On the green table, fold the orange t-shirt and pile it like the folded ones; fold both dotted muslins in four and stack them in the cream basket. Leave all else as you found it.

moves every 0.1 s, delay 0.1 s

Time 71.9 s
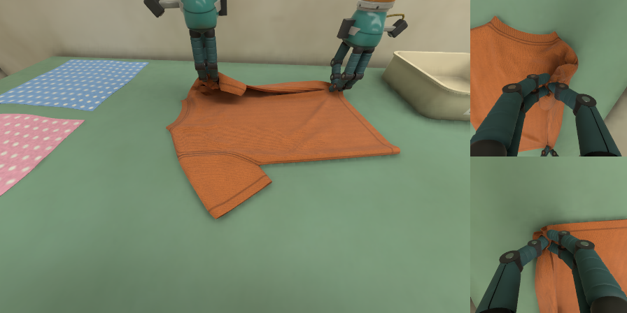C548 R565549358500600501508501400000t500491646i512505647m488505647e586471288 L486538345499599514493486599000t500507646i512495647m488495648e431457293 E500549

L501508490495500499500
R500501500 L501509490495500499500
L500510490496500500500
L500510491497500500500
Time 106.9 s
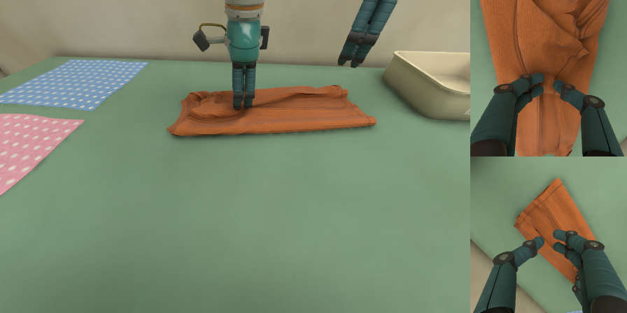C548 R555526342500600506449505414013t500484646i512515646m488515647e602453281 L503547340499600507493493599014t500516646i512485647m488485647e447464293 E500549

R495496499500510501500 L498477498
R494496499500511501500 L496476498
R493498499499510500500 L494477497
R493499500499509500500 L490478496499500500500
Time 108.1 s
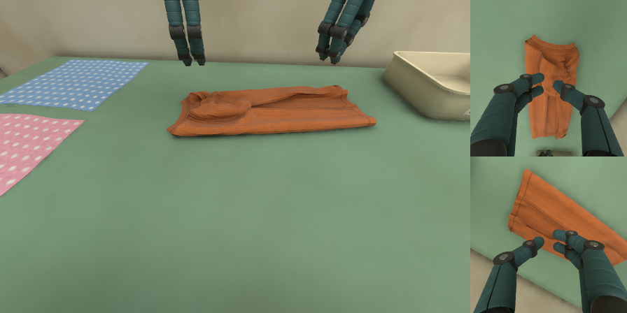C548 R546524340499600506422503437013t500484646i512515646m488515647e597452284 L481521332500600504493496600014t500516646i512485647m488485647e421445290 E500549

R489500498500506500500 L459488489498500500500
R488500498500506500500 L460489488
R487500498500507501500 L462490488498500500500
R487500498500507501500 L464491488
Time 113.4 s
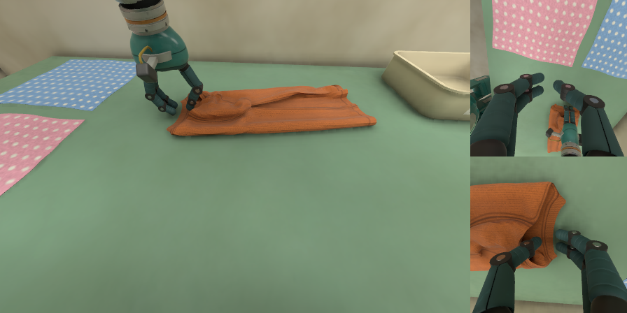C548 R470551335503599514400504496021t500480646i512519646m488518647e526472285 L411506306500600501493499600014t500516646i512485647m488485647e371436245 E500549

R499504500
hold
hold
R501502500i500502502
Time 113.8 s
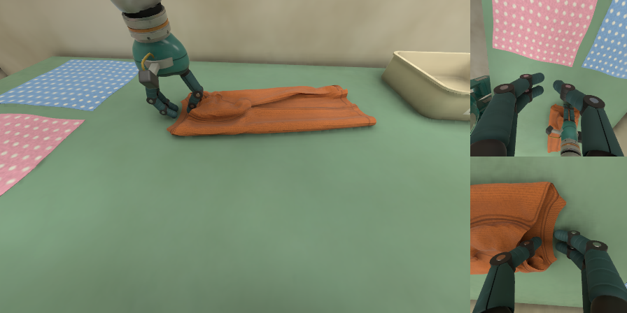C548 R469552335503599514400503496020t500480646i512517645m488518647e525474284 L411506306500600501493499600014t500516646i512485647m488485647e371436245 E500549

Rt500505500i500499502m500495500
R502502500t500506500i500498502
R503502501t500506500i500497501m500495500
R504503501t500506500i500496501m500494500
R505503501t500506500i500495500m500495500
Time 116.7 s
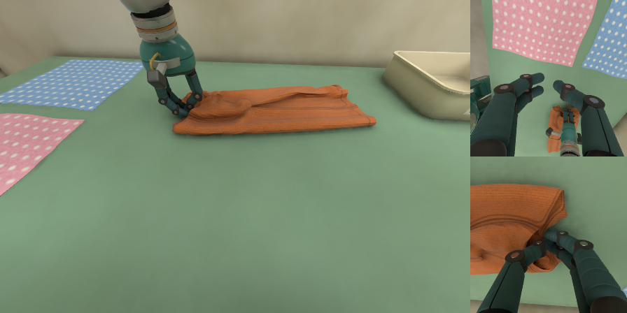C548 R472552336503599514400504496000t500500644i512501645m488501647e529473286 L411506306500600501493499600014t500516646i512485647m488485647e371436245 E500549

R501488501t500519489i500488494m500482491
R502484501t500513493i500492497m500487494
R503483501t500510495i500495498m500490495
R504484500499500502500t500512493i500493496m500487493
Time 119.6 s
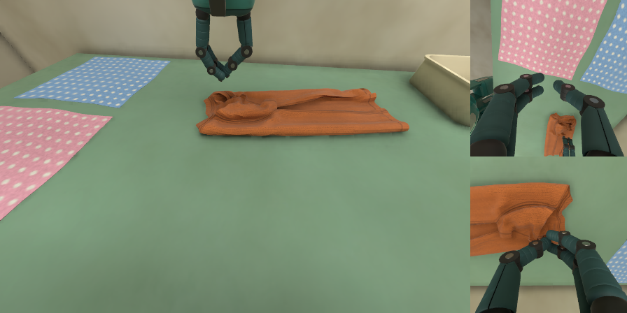C548 R494531337495599511400495499000t500495643i512505646m488503645e561458294 L411506306500600501493499600014t500516646i512485647m488485647e371436245 E500549

hold
hold
Ri500499500
hold
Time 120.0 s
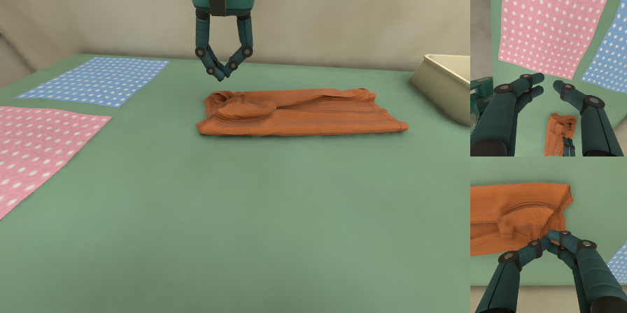C548 R494531337495599511400495499000t500494643i512505646m488503646e561458294 L411506306500600501493499600014t500516646i512485647m488485647e371436245 E500549

Rt500500501i500498500
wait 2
R499502500t500498501i500501500m500502501
R496504501499500500500t500492501i500506500m500508501
R493507501498500499500t500485501i500512500m500514501
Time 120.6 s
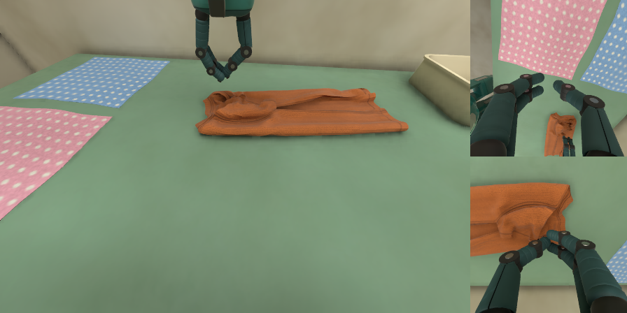C548 R494532337495599510400495499000t500492644i512506646m488506646e560459294 L411506306500600501493499600014t500516646i512485647m488485647e371436245 E500549

R491510501497501498500t500486501i500512501m500513501
R491513502497501498500m500509500
R491514502497501499500t500497500
R492514502497501499500i500502500
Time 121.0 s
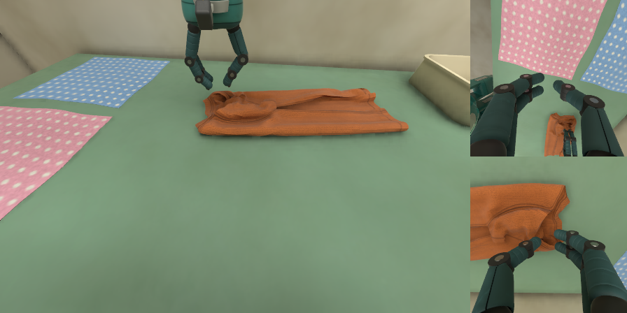C548 R490537337497600506400497501021t500479645i512517647m488518647e554462293 L411506306500600501493499600014t500516646i512485647m488485647e371436245 E500549

R494513501497500498500t500501500
R496514501498500498500
R497514501498501499500
R499515501m500499500
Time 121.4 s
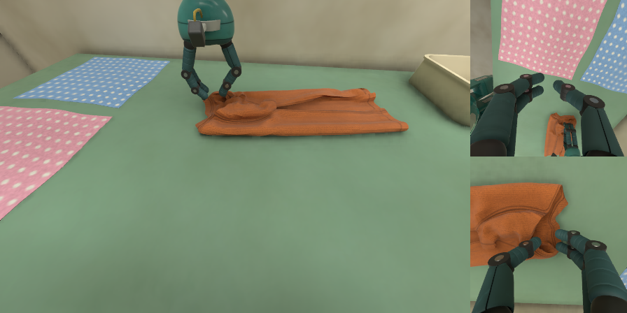C548 R488544338500600502400500502022t500480645i512518647m488519647e545467292 L411506306500600501493499600014t500516646i512485647m488485647e371436245 E500549

R500515500t500501501
R500515500
R500515500t500501500
R501513500
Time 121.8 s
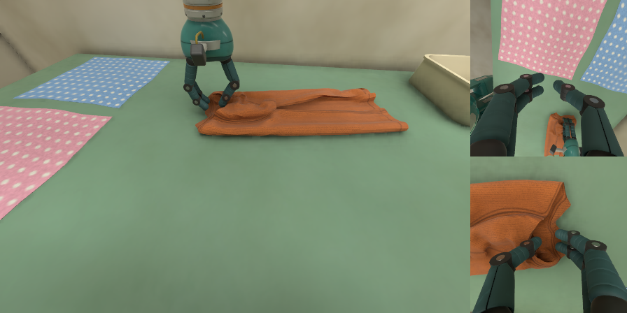C548 R488550338499600501400499502021t500481646i512518647m488518647e544471291 L411506306500600501493499600014t500516646i512485647m488485647e371436245 E500549

R501510500
R501506501
hold
hold
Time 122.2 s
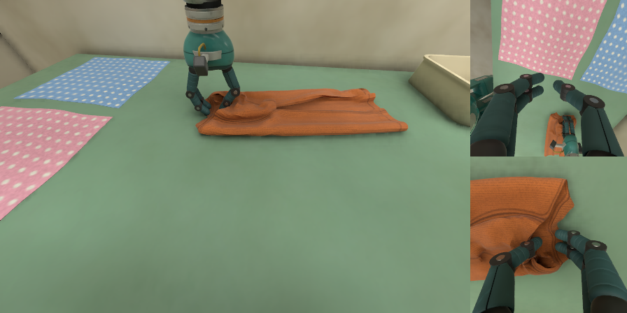C548 R488552338499600501400499502019t500481645i512518647m488518646e543473291 L411506306500600501493499600014t500516646i512485647m488485647e371436245 E500549

Rt500499501
Ri500499500
Rt500504501i500495500m500495500
R501504500
Rt500504500i500495500m500495500
R500504500t500499500i500495500m500495500
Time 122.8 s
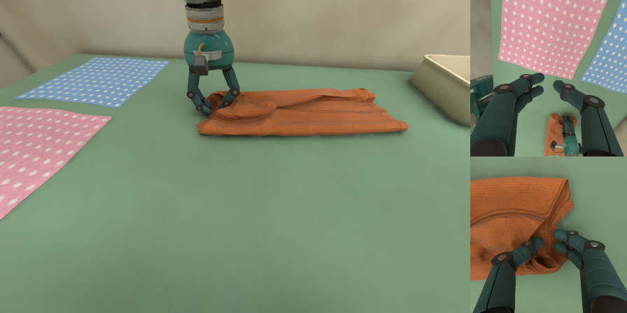C548 R488552338500600501400500502014t500484645i512515647m488515647e543473291 L411506306500600500493500600014t500516646i512485647m488485647e371436245 E500549

Rt500499500i500495500m500495500
Ri500495500m500495500
Ri500495500m500495500
Ri500495500m500495500
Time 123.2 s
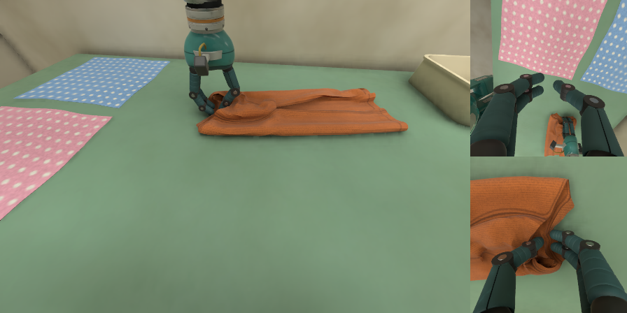C548 R488552338500600501400500502008t500484645i512509646m488509647e543473291 L411506306500600501493499600014t500516646i512485647m488485647e371436245 E500549

Ri500495500m500495500
Ri500496500m500495500
Ri500496500m500495500
Rt500501500i500499500m500499499
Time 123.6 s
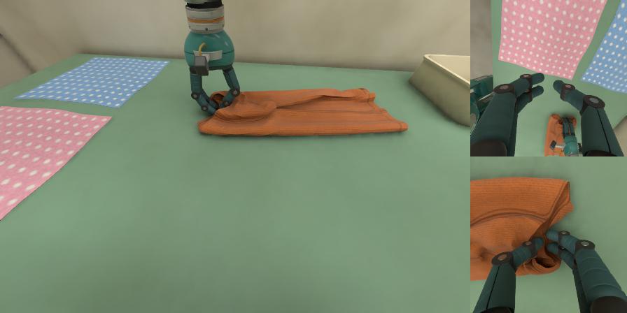C548 R488552338500600501400500502002t500484645i512503646m488503647e543473291 L411506306500600501493499600014t500516646i512485647m488485647e371436245 E500549

Rt500505499i500497499m500497498
Rt500508498i500496498m500496498
Ri500496498m500496498
hold
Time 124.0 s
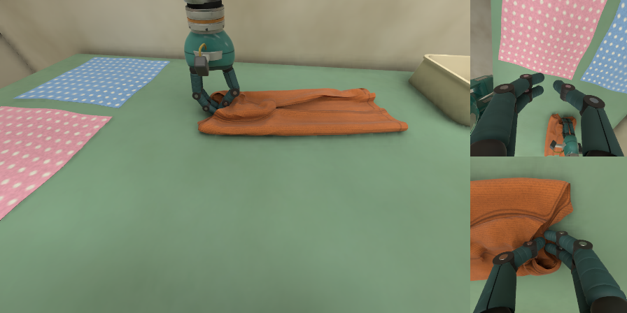C548 R488552338500600501400500502000t500488644i512500645m488500645e543473291 L411506306500600501493499600014t500516646i512485647m488485647e371436245 E500549

R501502499t500504499i500497499m500497499
hold
Rm500496499
R500502500
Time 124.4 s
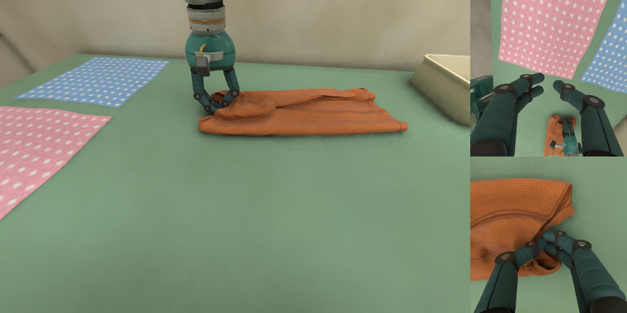C548 R489552338500600502400500502000t500490644i512499645m488500646e544473291 L411506306500600501493499600014t500516646i512485647m488485647e371436245 E500549

R501502500
Rt500504499m500496498
hold
Ri500497499
hold
Rm500495498
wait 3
Rt500506498i500496498m500493497
Rt500513494i500490495m500488494
Rt500518490i500486492m500484491
R501501500t500518490m500484491
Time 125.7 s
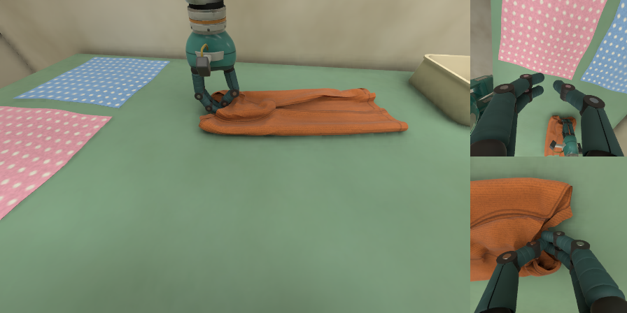C548 R489553338499600502400499502000t500492643i512496644m488499646e544473291 L411506306500600501493499600014t500516646i512485647m488485647e371436245 E500549

R501498499
R501494500t500514492
R500491500t500514492
R500490500
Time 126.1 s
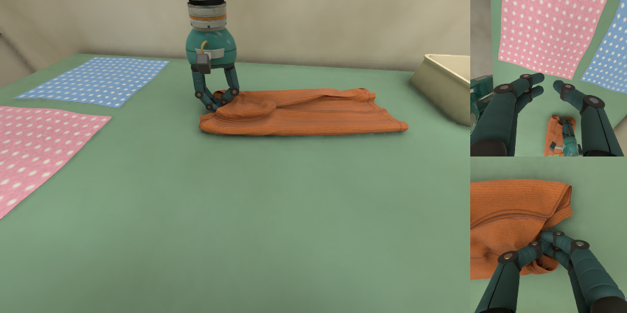C548 R489550338499600502400499502000t500495642i512496644m488494643e545471291 L411506306500600501493499600014t500516646i512485647m488485647e371435245 E500549

R500491499
R500491499
R500491499
R500492500
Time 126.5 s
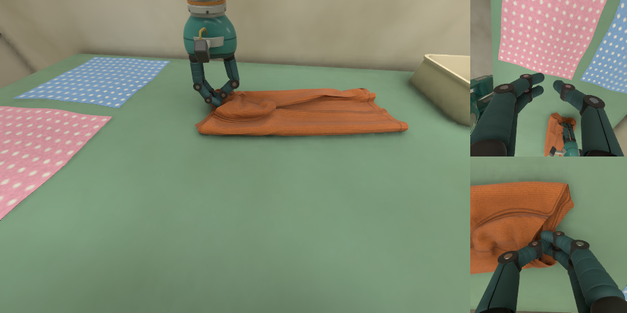C548 R489546337500600502400499502000t500495642i512496644m488494643e547469292 L411506306500600501493499600014t500516646i512485647m488485647e371435245 E500549

R500496500
R500499500
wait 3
R501497500
R502493500
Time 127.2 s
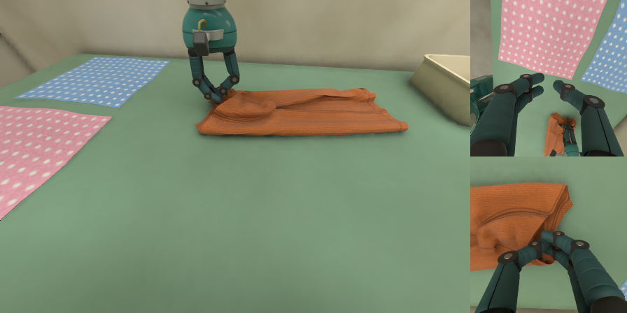C548 R489545338500600501400499502000t500495642i512496644m488494643e547468292 L411506306500600501493499600014t500516646i512485647m488485647e371436245 E500549

R504488500500499500500
R505485499
R508482500
R509482500499499500500
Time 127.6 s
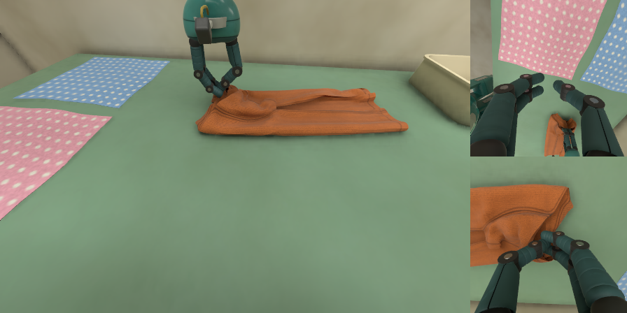C548 R491539337499600502400499501000t500495642i512496644m488494643e551464293 L411506306500600501493499600014t500516646i512485647m488485647e371435245 E500549

R511482500
R512483500500499500500i500487493
R513483500500499502500
R514484500500500503500i500490494m500491494
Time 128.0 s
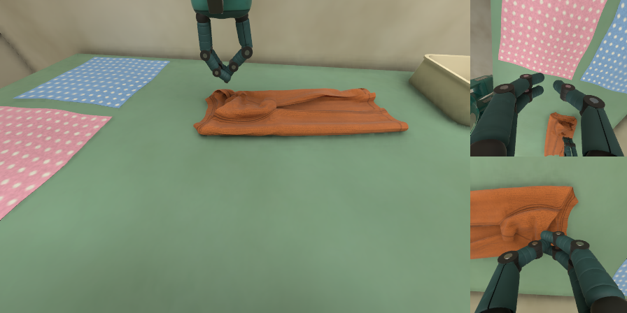C548 R495532338499600501400499500000t500495642i512496644m488494643e556460293 L411506306500600501493499600014t500516646i512485647m488485647e371436245 E500549

R515484500500500503500i500491494m500493494
R517485500499500503500
R518487500499500503500t500512494i500492495m500494496
R518488500500500503500t500505498i500497498m500499499
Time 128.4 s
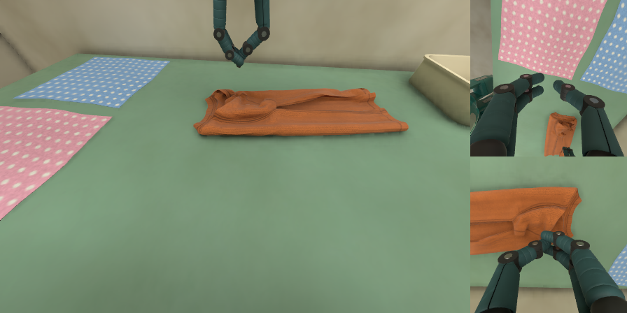C548 R503524338494600501400494499000t500496642i512497644m488496643e568455293 L411506306500600501493499600014t500516646i512485647m488485647e371436245 E500549

R518489500500500504500t500498500i500502500m500503501
R519490500500500504500t500493502i500506502m500507503
R520492500499500505500
R520492500499500506500m500506502
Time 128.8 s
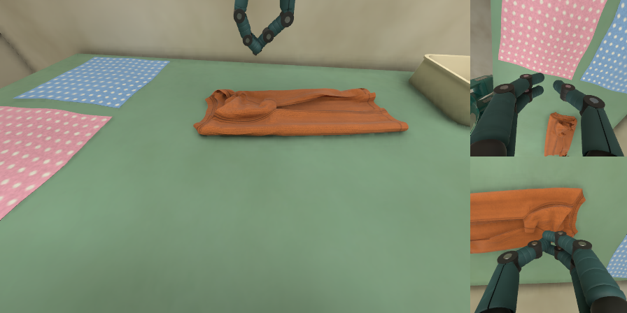C548 R511520338488599501401488499000t500494642i512500645m488498644e579453291 L411506306500600501493499600014t500516646i512485647m488485647e371436245 E500549

R521492500500500506500
R521493501500500505500
R520495501500500505500t500507497i500494497m500495497
R518496500500500505500t500516492i500488493m500487493
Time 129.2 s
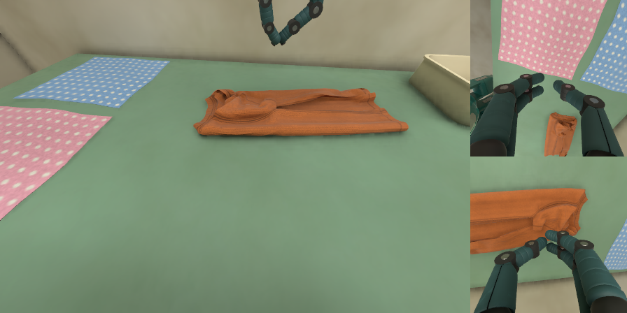C548 R520516338480598501402480499000t500489644i512503646m488503646e589453288 L411506306500600501493499600014t500516646i512485647m488485647e371436245 E500549

R514497500500500504500t500518490i500485492m500485492
R509498500t500513493i500489495m500489495
R504500500t500505497i500495498m500495498
Rt500499500i500501500m500500501
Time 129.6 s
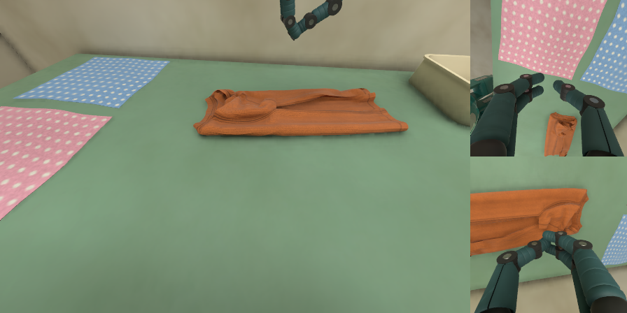C548 R525515338475597501403475499000t500494642i512499644m488499644e594454286 L411506306500600501493499600014t500516646i512485647m488485647e371436245 E500549

Rt500494502i500504502m500504502
hold
hold
R501500500500498500500t500495501i500507501m500507501
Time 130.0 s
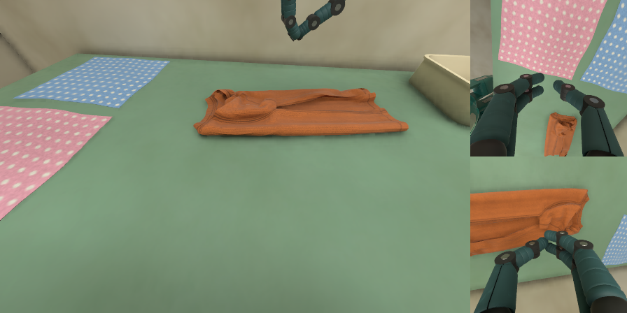C548 R525515338475597501403475499000t500490643i512502646m488502646e594454286 L411506306500600501493499600014t500516646i512485647m488485647e371436245 E500549

R503500500500496500500t500489502i500516501m500516501
R505500500501494500500t500486502i500521501m500521501
R506500500502492500500t500488501i500517500m500517500
R507501500502490499500t500494500
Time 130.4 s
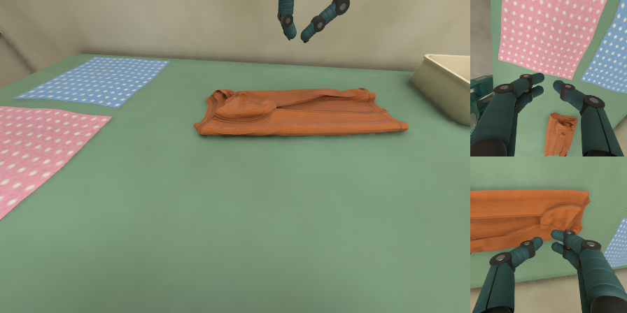C548 R526515338475597501403475494019t500480645i512515647m488515647e595454286 L411506306500600501493499600014t500516646i512485647m488485647e371436245 E500549

R508501500502489499500
R509501501502488499500
R510501501503486498500
R512501500504484498500
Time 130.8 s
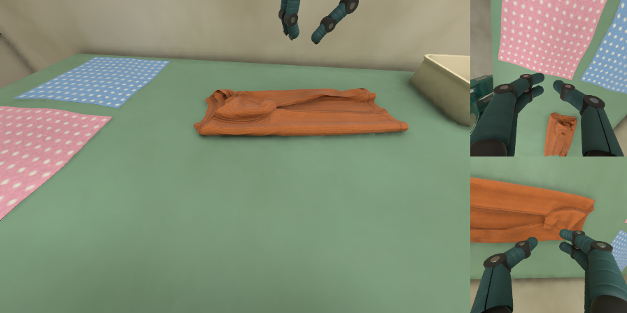C548 R530516338476597500405477477034t500474645i512525647m488525646e596454285 L411506306500600501493499600014t500516646i512485647m488485647e371436245 E500549

R513501500504482499500
R513502500503481499500
R512503500503482498500
R513503501504482498500
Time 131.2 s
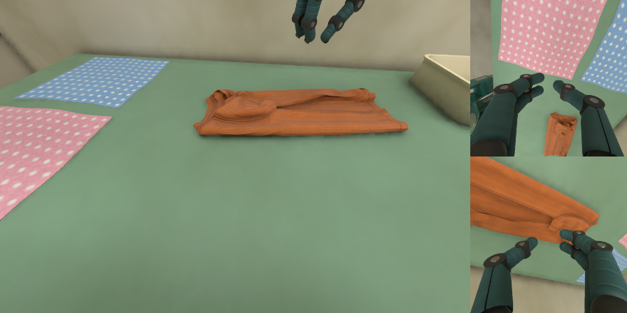C548 R535516338479598499414481452034t500474645i512525647m488525646e599455284 L411506306500600501493499600014t500516646i512485647m488485647e371436245 E500549

R513502501504482498500
R513502500504482498500
R512503500503482498500
R512503500503481498500
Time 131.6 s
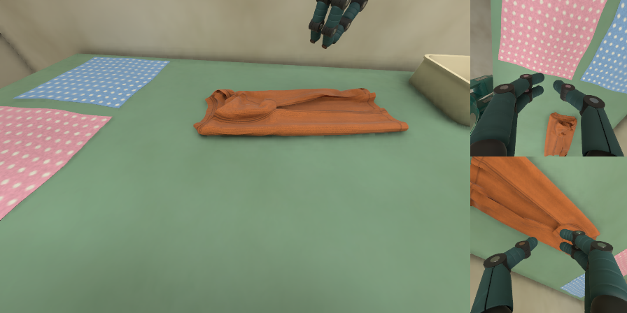C548 R541517338482598500430487430034t500474645i512525647m488525646e601455282 L411506306500600501493499600014t500516646i512485647m488485647e371436245 E500549

R513503500504482498500
R513503500504482499500
R512503500503482499500
R512503500502481498500
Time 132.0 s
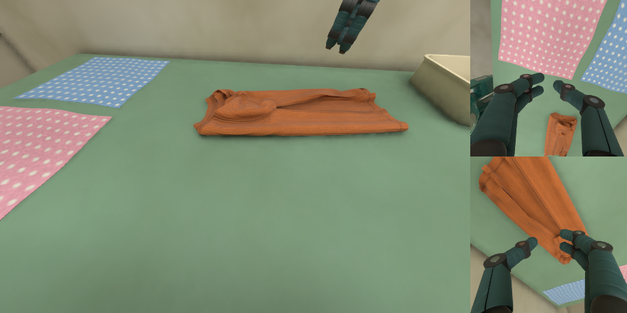C548 R547519339484599501455493411034t500474645i512525647m488525646e604456280 L411506306500600501493499600014t500516646i512485647m488485647e371436245 E500549

R513503501502481498500
R513504501502482498500
R513504500502482498500
R513505500502481498500
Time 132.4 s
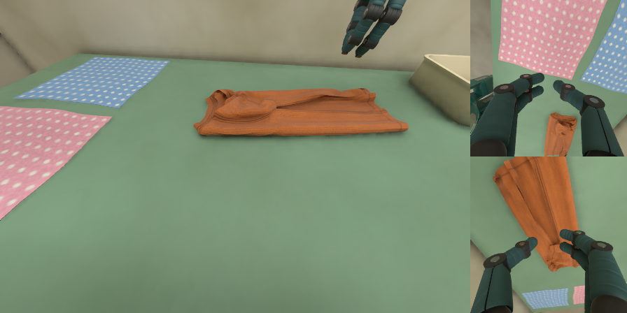C548 R553520339487599500481497402034t500474645i512525647m488525646e606457279 L411506306500600501493499600014t500516646i512485647m488485647e371436245 E500549

R513505501502481499500
R513505501501482499500
R513505500501482498500
R513505500502482498500
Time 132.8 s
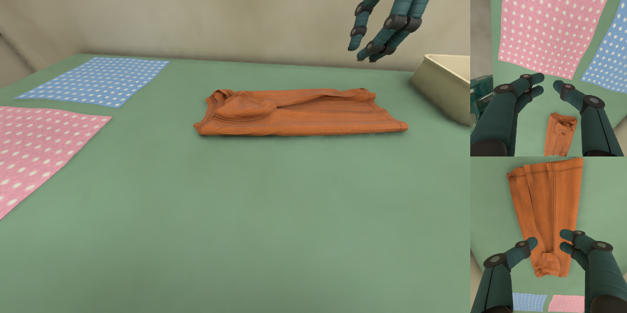C548 R559522339489599499509500400034t500474645i512525647m488525646e607458278 L411506306500600501493499600014t500516646i512485647m488485647e371436245 E500549

R513506500502481498500
R512506500502481498500
R511506500502481498500
R511506500502482499500
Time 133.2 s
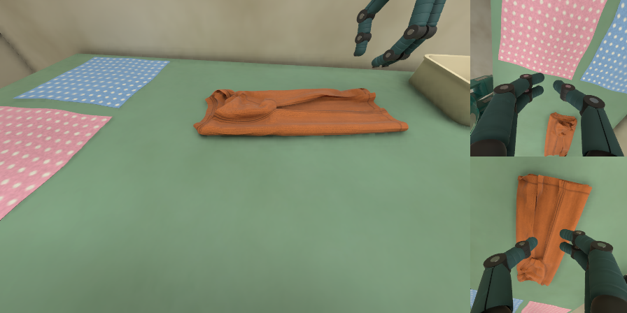C548 R564525339492600499534502406034t500474645i512525647m488525646e609459277 L411506306500600501493499600014t500516646i512485647m488485647e371436245 E500549

R511507500502482499500
R510507500502481498500
R509507500502481498500
R508507501501482499500
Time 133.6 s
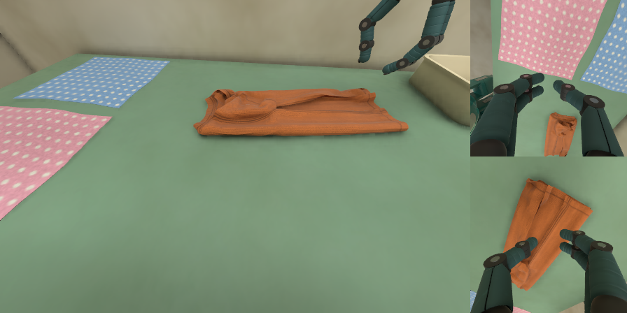C548 R568528339495600501559504419034t500474645i512525647m488525646e611460276 L411506306500600501493499600014t500516646i512485647m488485647e371436245 E500549

R508508501501482499500
R508509500501481499500
R508510500500481499500
R508510501500482499500
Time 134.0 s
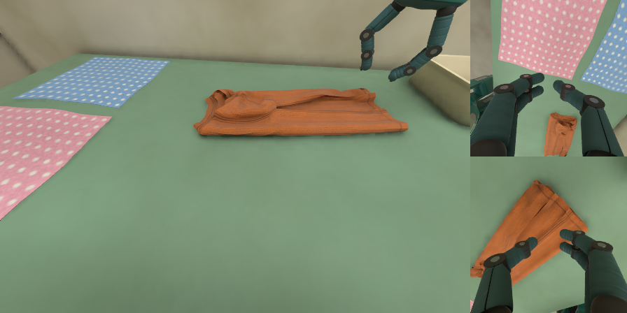C548 R572532339496600501581504442034t500474645i512525647m488525646e612462275 L411506306500600501493499600014t500516646i512485647m488485647e371436245 E500549

R507511500500482499500
R506512500501481499500
R506512500501481499500e500501500
R505511500500483499500
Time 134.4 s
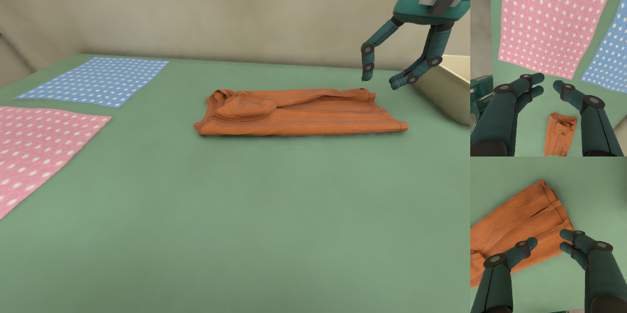C548 R575536339497600500593503464034t500474645i512525647m488525646e612463274 L411506306500600501493499600014t500516646i512485647m488485647e371436245 E500549

R505510500500485499500
R504511500500486499500
R504509501501488499500
R503507500501490499500
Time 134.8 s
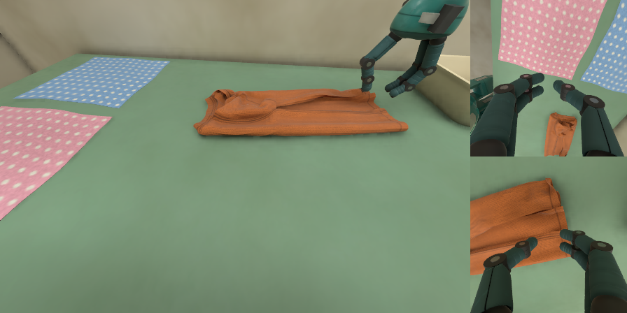C548 R577541340499600500599501487034t500474645i512525647m488525646e612465275 L411506306500600501493499600014t500516646i512485647m488485647e371436245 E500549

R502506500500491500500
R501505500500493500500
R501505500500495500500
R501509500
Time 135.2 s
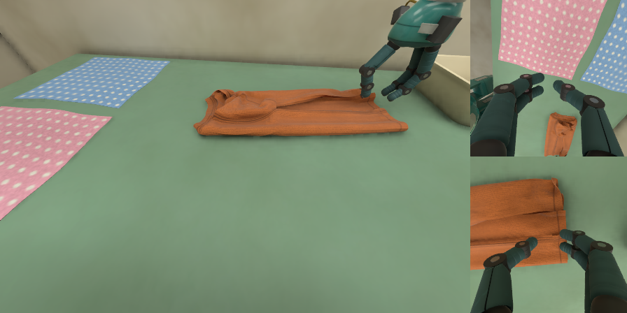C548 R578544340499600501600501501034t500474645i512525647m488525646e612466274 L411506306500600501493499600014t500516646i512485647m488485647e371436245 E500549

R500513500
R500515500
R500513500
R500511500
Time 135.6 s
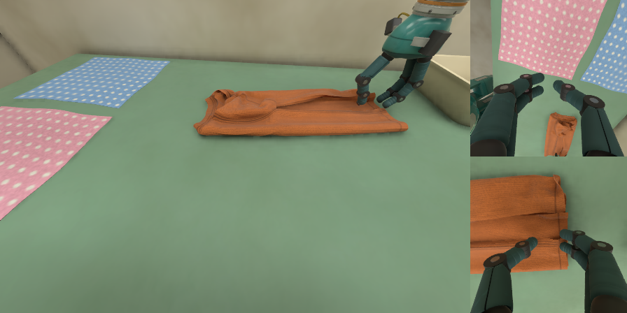C548 R578549340499600501600501503034t500474645i512525647m488525646e611469275 L411506306500600501493499600014t500516646i512485647m488485647e371436245 E500549

R500508500
R500506500
R500506500
Rm500500501
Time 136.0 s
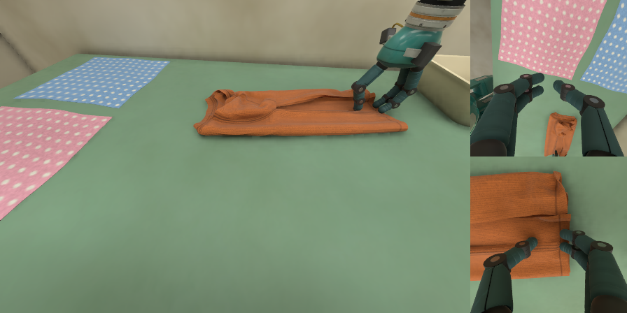C548 R579552340500600501600500502034t500474645i512525647m488525646e610470275 L411506306500600501493499600014t500516646i512485647m488485647e371436245 E500549

Rm500501501
Rt500504499i500497499m500499500
Rt500507499i500495499m500496500
hold
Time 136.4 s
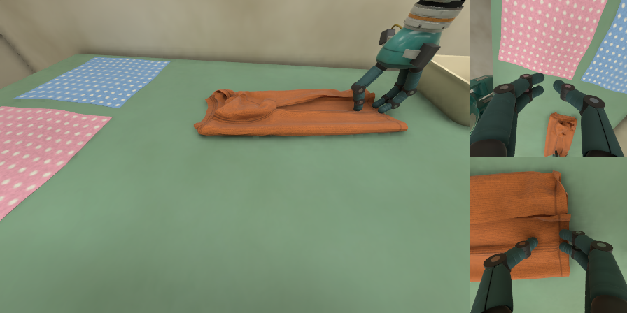C548 R579552340500600501600500502030t500476645i512523646m488524645e610471275 L411507306500600500493500600014t500516646i512485647m488485647e371436245 E500549

Ri500496499
Ri500498500
Rt500500501
Rt500499501i500500501
hold
R498504499t500504499i500496500m500496501
R497504499t500505498m500495500
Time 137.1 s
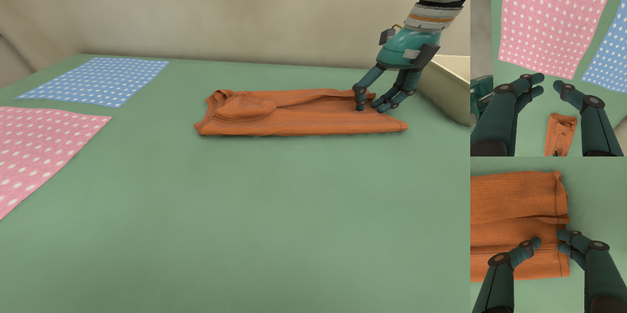C548 R579552340500600501600500502024t500480645i512520646m488522645e610471275 L411506306500600501493499600014t500516646i512485647m488485647e371436245 E500549

R496504499t500505498i500496499m500495500
Rt500504499i500496499m500496500
R497503499
R496503499t500502500m500498501
